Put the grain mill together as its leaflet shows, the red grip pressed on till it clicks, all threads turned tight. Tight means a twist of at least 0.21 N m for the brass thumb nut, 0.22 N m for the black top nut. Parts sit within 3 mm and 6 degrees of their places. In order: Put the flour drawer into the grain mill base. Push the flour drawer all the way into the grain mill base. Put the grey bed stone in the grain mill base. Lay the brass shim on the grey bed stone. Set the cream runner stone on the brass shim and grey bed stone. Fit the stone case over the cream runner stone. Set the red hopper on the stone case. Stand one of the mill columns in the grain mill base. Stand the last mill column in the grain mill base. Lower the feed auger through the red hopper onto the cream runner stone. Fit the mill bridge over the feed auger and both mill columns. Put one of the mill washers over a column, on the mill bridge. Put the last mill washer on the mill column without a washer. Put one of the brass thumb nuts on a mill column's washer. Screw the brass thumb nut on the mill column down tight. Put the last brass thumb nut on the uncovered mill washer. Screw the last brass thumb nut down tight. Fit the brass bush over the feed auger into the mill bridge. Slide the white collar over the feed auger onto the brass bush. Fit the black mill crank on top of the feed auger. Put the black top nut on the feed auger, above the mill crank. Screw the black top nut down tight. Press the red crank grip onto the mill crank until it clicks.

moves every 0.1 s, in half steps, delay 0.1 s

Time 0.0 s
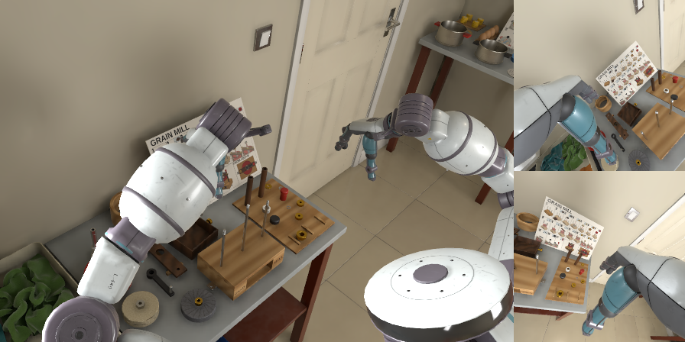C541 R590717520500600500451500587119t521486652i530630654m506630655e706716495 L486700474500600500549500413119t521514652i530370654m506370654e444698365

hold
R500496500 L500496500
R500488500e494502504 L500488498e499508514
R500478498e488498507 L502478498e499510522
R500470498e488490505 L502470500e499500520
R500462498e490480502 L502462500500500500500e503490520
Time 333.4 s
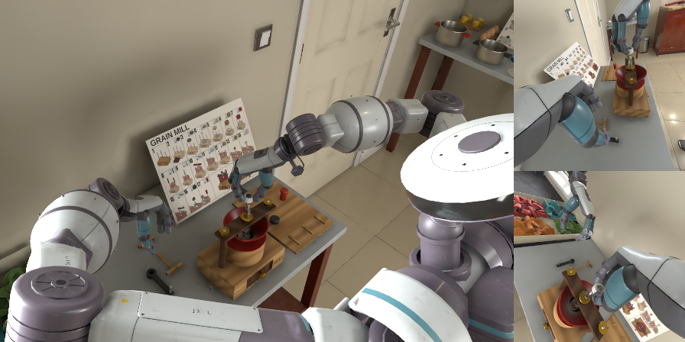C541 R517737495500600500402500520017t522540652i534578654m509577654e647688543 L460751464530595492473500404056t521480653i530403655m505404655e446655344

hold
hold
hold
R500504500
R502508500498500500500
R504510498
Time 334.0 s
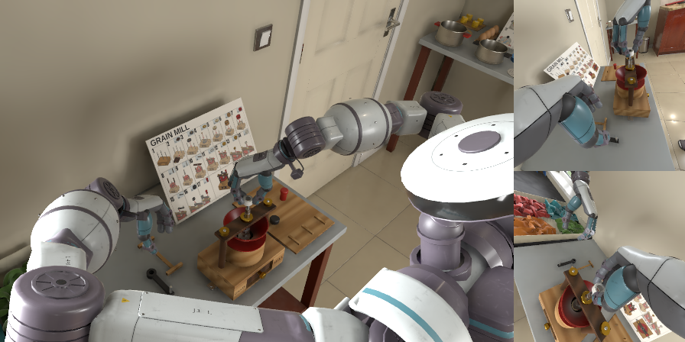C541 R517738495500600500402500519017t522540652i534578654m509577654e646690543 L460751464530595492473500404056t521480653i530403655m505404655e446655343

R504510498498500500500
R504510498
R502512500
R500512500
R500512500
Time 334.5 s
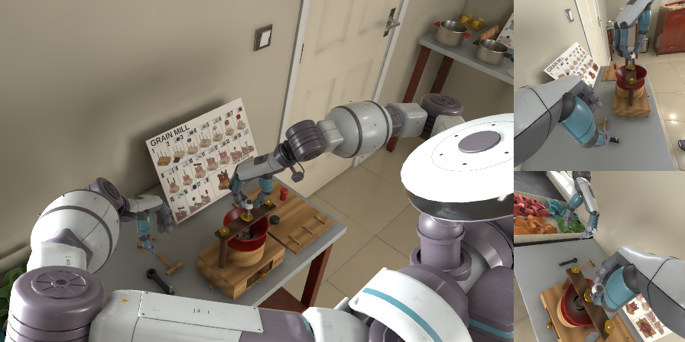C541 R518741494500600499402500519017t522540652i534578654m509577654e647691543 L460751464530595492473500404056t521480653i530403655m505404655e446655343

R500510500
R500510500
R500510500
R500512500
R500510502
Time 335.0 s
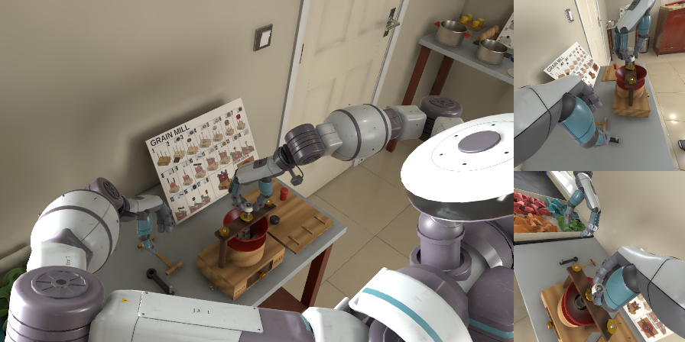C541 R518744494500600499402500519017t522540652i534578654m509577653e648692542 L460751464530595492473500404056t521480653i530403655m505404655e446655343

R500500500
hold
hold
hold
hold
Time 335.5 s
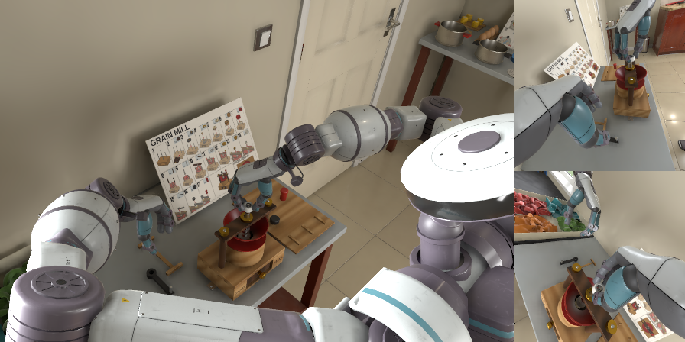C541 R518744494500600499402500519017t522540652i534578654m509577653e648693542 L460751465530595492473500404056t521480653i530403655m505404655e446655344

hold
Rt501529489i497483494m499486494
R502504502
R502508502500500502500
R502510502
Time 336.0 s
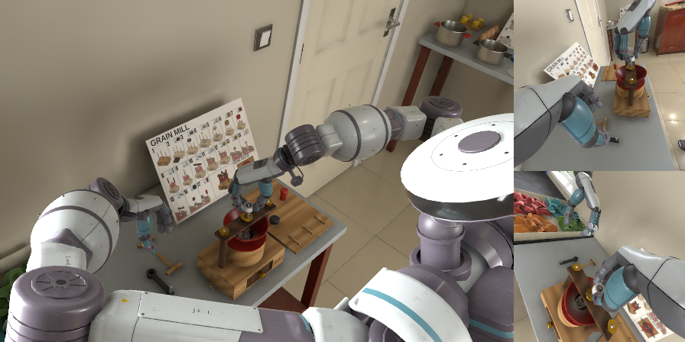C541 R518745495500600499402500519017t521540652i533577654m508577653e648693542 L460751464530595492473500404056t521480653i530403655m505404655e446655343

R500510500
R500510500
R500510500
R500510500
R500512500
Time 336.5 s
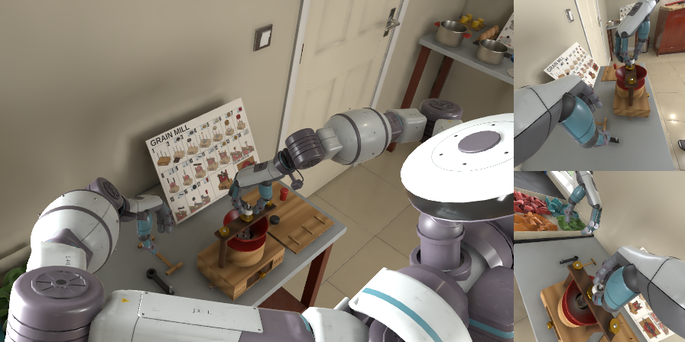C541 R518747495499600499402499519017t520540652i533577654m508577653e649694542 L460751464530595492473500404056t521480653i530403655m505404655e446655343

R500512500
R500500500
hold
hold
hold
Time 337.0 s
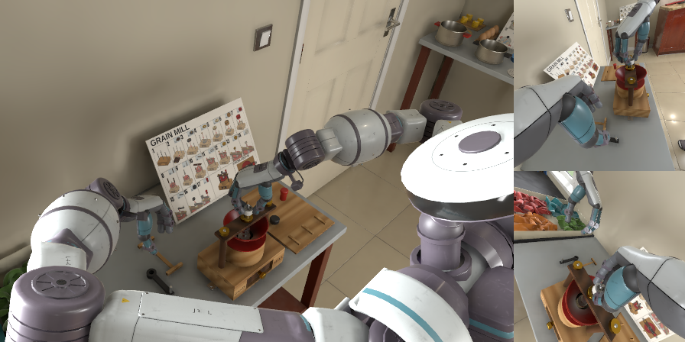C541 R518748495499600499402499519017t520540652i533577654m508577653e649695542 L460751464530595492473500404056t521480653i530403655m505404655e446655344

hold
hold
hold
R498502502
R498502504
R498502500t504529489
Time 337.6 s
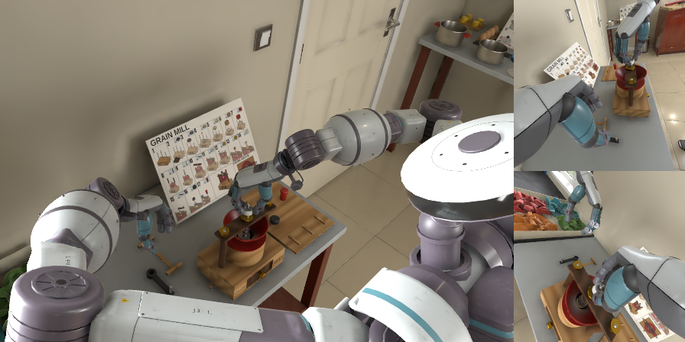C541 R518748495499600499402499519017t520540652i533577654m508577653e649695542 L460751464530595492473500404056t521480653i530403655m505404655e446655343

R498502496
R500502494
R504502496
R506502500
R506504502
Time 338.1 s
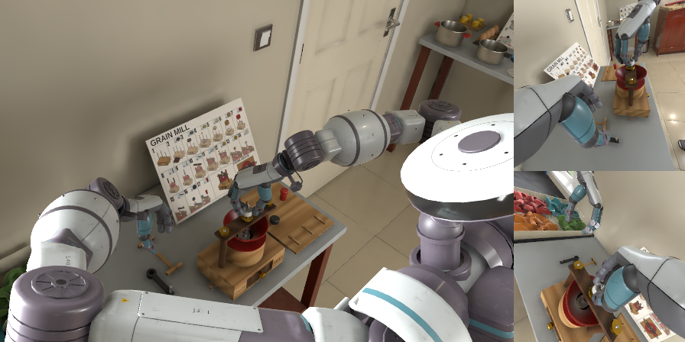C541 R518748494499600499402499519017t521540652i533577654m508577653e648695542 L460751464530595492473500404056t521480653i530403655m505404655e446655343

R504504504
R502504504
R498504504
R496502502
hold
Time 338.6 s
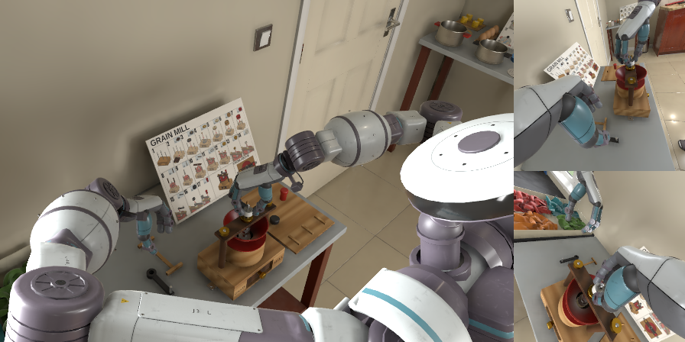C541 R518749495499600499402499519017t521540652i533577654m508577653e649696542 L460751464530595492473500404056t521480653i530403655m505404655e446655343

R500500498
hold
hold
hold
R500502500
R500506500
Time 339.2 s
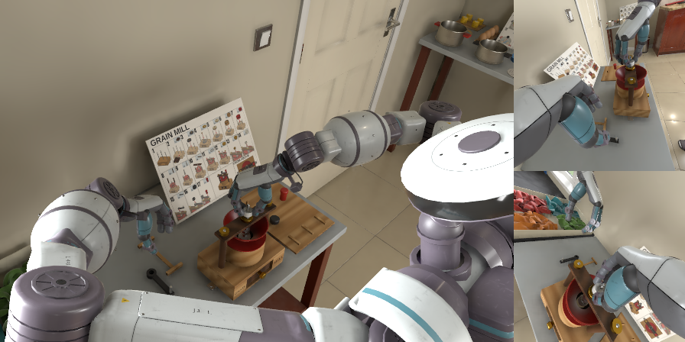C541 R518749495499600499402499519017t521540652i533577654m508577653e649696542 L460751464530595492473500404056t521480653i530403655m505404655e446655343

R500510500
R500510500
R500510500500500498500
R500510500
R500510500
